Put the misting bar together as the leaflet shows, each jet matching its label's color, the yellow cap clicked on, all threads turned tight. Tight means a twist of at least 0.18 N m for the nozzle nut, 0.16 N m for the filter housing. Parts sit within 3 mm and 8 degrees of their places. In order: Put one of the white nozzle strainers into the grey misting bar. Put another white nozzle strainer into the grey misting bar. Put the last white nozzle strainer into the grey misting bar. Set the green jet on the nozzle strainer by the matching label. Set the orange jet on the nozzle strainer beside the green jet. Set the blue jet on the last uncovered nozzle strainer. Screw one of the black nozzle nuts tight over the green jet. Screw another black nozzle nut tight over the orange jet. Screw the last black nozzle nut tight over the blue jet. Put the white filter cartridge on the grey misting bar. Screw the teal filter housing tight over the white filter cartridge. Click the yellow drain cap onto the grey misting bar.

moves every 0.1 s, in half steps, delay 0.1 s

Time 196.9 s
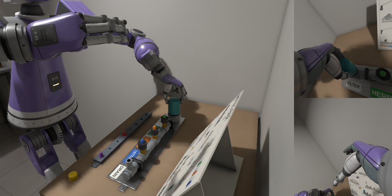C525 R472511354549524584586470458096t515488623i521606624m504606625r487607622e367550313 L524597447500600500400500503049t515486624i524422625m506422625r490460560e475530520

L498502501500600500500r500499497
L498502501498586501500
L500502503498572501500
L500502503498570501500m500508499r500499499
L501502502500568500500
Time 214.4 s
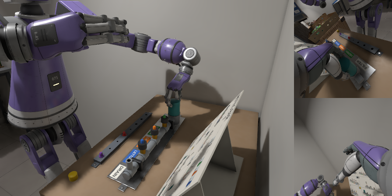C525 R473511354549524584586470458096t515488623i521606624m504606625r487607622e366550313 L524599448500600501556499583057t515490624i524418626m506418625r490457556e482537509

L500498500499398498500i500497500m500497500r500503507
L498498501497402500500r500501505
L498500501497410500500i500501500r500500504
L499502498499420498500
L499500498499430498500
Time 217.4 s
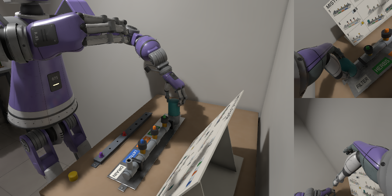C525 R473511353549524584586470458096t515488623i521606624m504606625r487607622e366550313 L524598447500600500432500574049t514486624i524422625m506422625r490459558e470528526

L500502503500570500500r500499498
L500502503501574502500
L501502502500582503500
L501502502498592501500
L501502502498592501500
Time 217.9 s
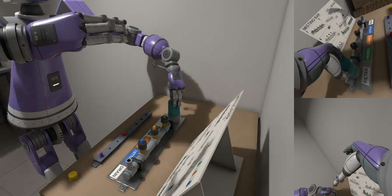C525 R472511353549524584586470458096t515488623i521606624m504606625r487607622e366550313 L524599447500600500495500600049t515486624i524422625m506421625r490458556e475533519

L500502500500586500500
L500500500500572500500
L498500501501558502500t497483497i499510499r499499500
L498502501501552502500
L498502501501554502500t494483497
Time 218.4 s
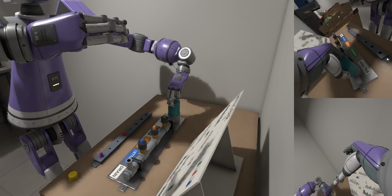C525 R473511353549524584586470458096t515488623i521606624m504606625r487607622e367550313 L524599447500600500559500581049t518486624i523422625m506422625r490457556e484539505

L498502501501554502500e526498453
L500500500500552500500
L502500499500542500500t490484497
L498500501501482502500
L498500504
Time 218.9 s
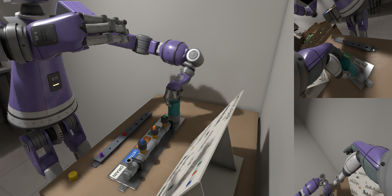C525 R473511353549524584586470458096t515488623i521606624m504606625r487607622e367550313 L524599447499600500585501553048t519486624i524422626m505423625r489457556e487539498

hold
hold
hold
L500500500500502500500t499491499i500505499m501505499
L500500500499504498500t500499500i500501500m500501500
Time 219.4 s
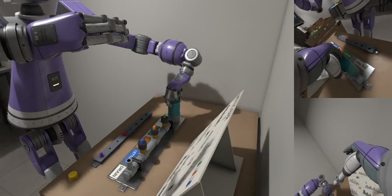C525 R473511353549524584586470458096t515488623i521606624m504606625r487607622e367550313 L524599448499600500577501564049t512486624i524422626m506422625r489457556e486539500

Lt500501500i500499500m500499500
Lt499501500i500498500m500498500
Lt499502500i500498500m500498500
Lt499502500i500497500m500497500
Lt500507500i499492500m500493500r500501503
Lt501508500i499490500m501491500r500501505
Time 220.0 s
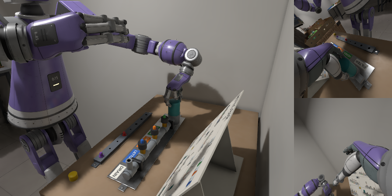C525 R473511354549524584586470458096t515488623i521606624m504606625r487607622e367550313 L524599448500600500578500562056t513489624i524419626m505418625r489457556e486539500

Lt502507500r501501505
Lr501501505
L500498500r500501505
L500482500501498502500t501500500r500501504
L499462498503492503500r500501503
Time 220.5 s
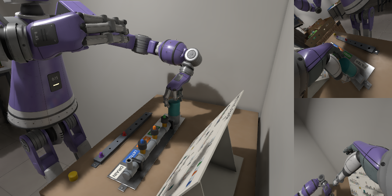C525 R473511354549524584586470458096t515488623i521606624m504606625r487607622e367550313 L524598448500600500578501563072t514497624i523410626m506410625r490459564e486539500

L486444483505484503500
L468438467507476505500t500497500i500501500m500502500
L450448451505470506500t500492500i500507500m500508500
L435464439505470506500t500488500i500511500m500512500
L428476430505470509500t500489500i500511500m500511500e494492515
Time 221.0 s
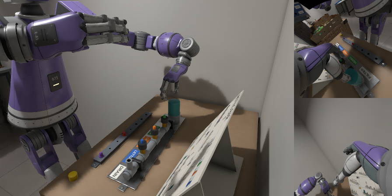C525 R473511354549524584586470458096t515488623i521606624m504606625r487607622e367550313 L516585440495600504564500577063t515492624i523414626m506415625r490460566e485535505

L426486428505470509500t500496500i500504500m500505500
L425492430505468509500t500497500i500504500m500503500
L422496427503468510500t500499500i500502500
L422502427503468510500t500494499i500505499m500504499r500500499
L424506428502470509500t500501500i500501500m500501500r500500501
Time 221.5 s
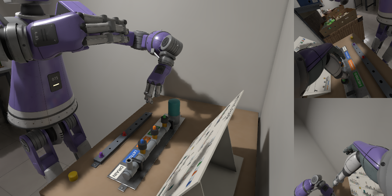C525 R473511354549524584586470458096t515488623i521606624m504606625r487607622e367550313 L495581421486599506540500592046t515484624i523423626m506423625r490460566e485536505

L425510430502470509500t500500501r500500501
L426512431500470510500t500501500
L424516433500470510500m500499500
L426520434500468510500r500500499e507524461
L424524433500468510500
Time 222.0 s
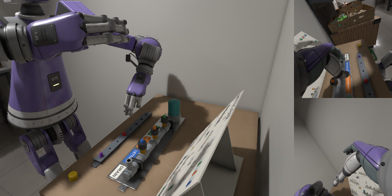C525 R473511354549524584586470458096t515488623i521606624m504606625r487607622e367550313 L474585402477597503513500599044t515482624i523423626m506424625r490460567e487543496

L427526433500470510500
L424534435499470511500
L428540440498468510500
L428546440498468510500
L433550443499470508500
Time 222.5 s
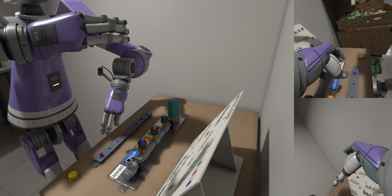C525 R473511354549524584586470458096t515488623i521606624m504606625r487607622e367550313 L454594384468595495485500599044t515482624i523423626m506424625r490460566e483558482

L438556450498470507500
L443562456496468508500
L455562467496468508500
L467554478496470508500
L478540489497474505500
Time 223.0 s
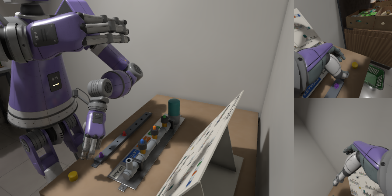C525 R473511353549524584586470458096t515488623i521606624m504606625r487607622e367550313 L438609372463591484458499591044t515482624i523423626m506424625r490460566e468576474

L488528494495480504500
L496514498
hold
L500500500500500500500
hold
hold
